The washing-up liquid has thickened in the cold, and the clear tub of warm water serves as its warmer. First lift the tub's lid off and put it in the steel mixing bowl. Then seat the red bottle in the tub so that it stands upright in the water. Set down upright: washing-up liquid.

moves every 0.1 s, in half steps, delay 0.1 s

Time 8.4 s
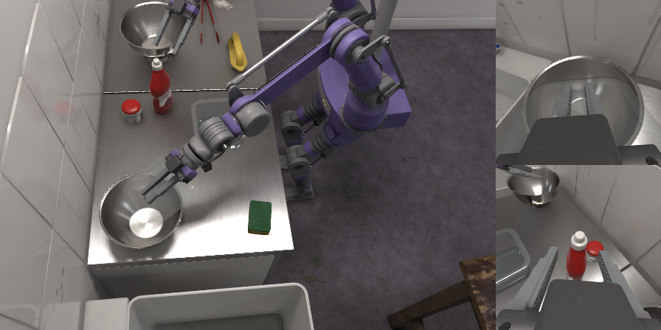C560 R457724475459557429413500550058e580675553 L453744362428551453445500583018e579684449

hold
R489516481 L497516498
R476532460 L492534494
R466542446 L487548494
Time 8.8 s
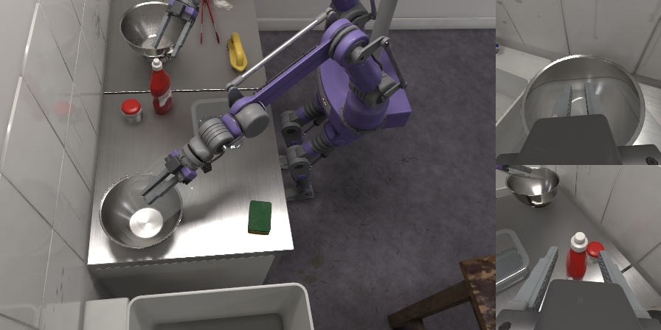C560 R455727472459557429413500550058e579676552 L453746362428551453445500584018e579685449

R467542445 L489548495
R475536455 L495542497
R485526468500500500460 L497534498
R491514484500500500460 L497524498
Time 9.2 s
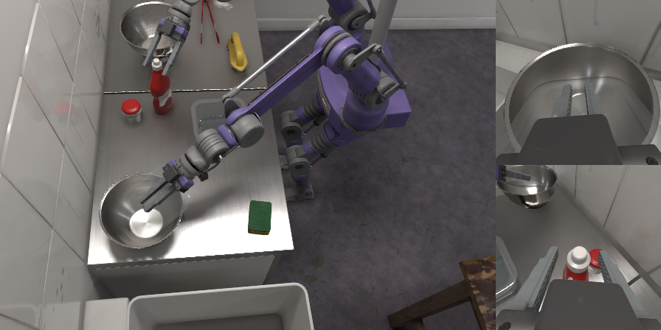C560 R449735462459557429413500550058e570682547 L450756361428551453445500584018e575688447

R496504495500500500460 L497518498500500500524
R500500500500500500460 L500510500
R502500501500500500467
L500500500
